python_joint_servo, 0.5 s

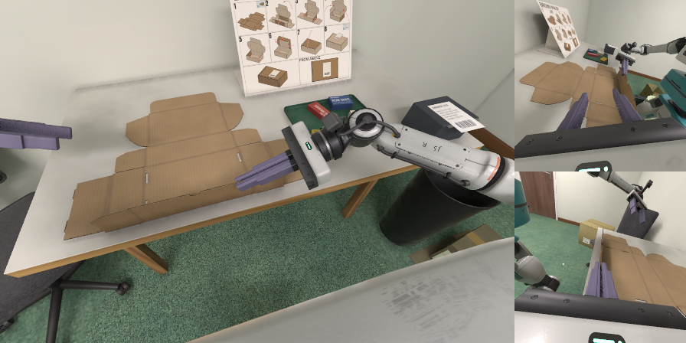R joints 36 58 -49 111 -58 50 -75, 401 -63 868, 2 93 -37, 99 2 11, 3. L joints 92 49 -110 46 -9 92 -78, 551 268 948, -3 -93 -37, -91 -13 40, 60. Torso joints 277. Base. Head -16 52. Camera 142 -21 1239, 59 -17 -79, -27 -96 0
right.servo_j([0.625, 1.008, -0.861, 1.944, -1.006, 0.874, -1.301])
right.gripper.move(0.003)
left.servo_j([1.609, 0.857, -1.921, 0.801, -0.155, 1.602, -1.365])
left.gripper.move(0.060)
torso.move(0.277)
base.move(0.000, 0.000, 0.000)
head.move(-0.278, 0.906)

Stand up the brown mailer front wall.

right.servo_j([0.654, 1.029, -0.831, 1.951, -0.905, 0.934, -1.188])
right.gripper.move(0.000)
left.servo_j([1.546, 0.800, -1.971, 0.706, -0.023, 1.667, -0.895])
torso.move(0.278)
